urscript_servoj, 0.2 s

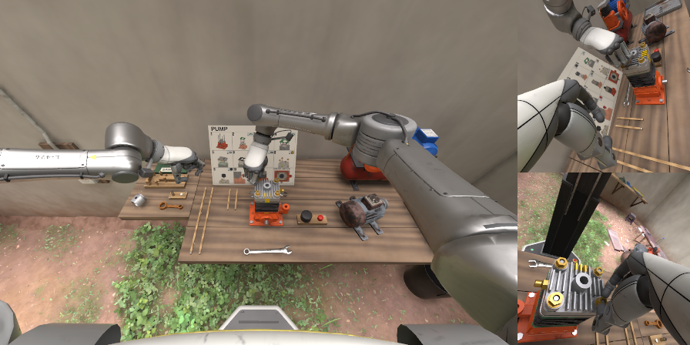R joints 76 25 -75 73 117 -84 -94, 590 5 217, 0 0 -100, -88 47 0, 3, tips 18 37 122, 19 66 124, 7 47 80, -11 43 71. L joints 65 80 -86 129 61 -32 24, 549 235 278, 0 0 -100, -61 79 0, 13, tips 16 -30 122, 18 -72 123, 7 -47 80, -11 -43 71. Torso joints 846. Base. Head 0 49. Camera 135 2 781, 66 0 -75, 0 -100 0
servoj([1.3207, 0.4279, -1.3115, 1.2683, 2.0474, -1.4637, -1.6487]) # right
rq_move(248) # right
set_thumb([0.018, 0.037, 0.122]) # right
set_index([0.019, 0.066, 0.124]) # right
set_middle([0.007, 0.047, 0.080]) # right
set_ring([-0.011, 0.043, 0.071]) # right
servoj([1.1317, 1.3911, -1.4939, 2.2516, 1.0644, -0.5634, 0.4178]) # left
rq_move(222) # left
set_thumb([0.016, -0.030, 0.122]) # left
set_index([0.018, -0.072, 0.123]) # left
set_middle([0.007, -0.047, 0.080]) # left
set_ring([-0.011, -0.043, 0.071]) # left
set_torso([0.846])
set_base([0.000, 0.000, 0.0000])
set_head([0.0010, 0.8499])

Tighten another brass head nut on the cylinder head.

servoj([1.3308, 0.3839, -1.3107, 1.2151, 2.0348, -1.5554, -1.7708]) # right
rq_move(255) # right
set_thumb([0.018, 0.050, 0.117]) # right
set_index([0.021, 0.052, 0.117]) # right
set_middle([0.007, 0.047, 0.079]) # right
set_ring([-0.011, 0.043, 0.069]) # right
servoj([1.1318, 1.3901, -1.4938, 2.2512, 1.0645, -0.5637, 0.4180]) # left
rq_move(221) # left
set_thumb([0.016, -0.029, 0.122]) # left
set_index([0.017, -0.072, 0.123]) # left
set_middle([0.006, -0.048, 0.080]) # left
set_ring([-0.011, -0.043, 0.072]) # left
set_base([0.000, 0.000, -0.0001])
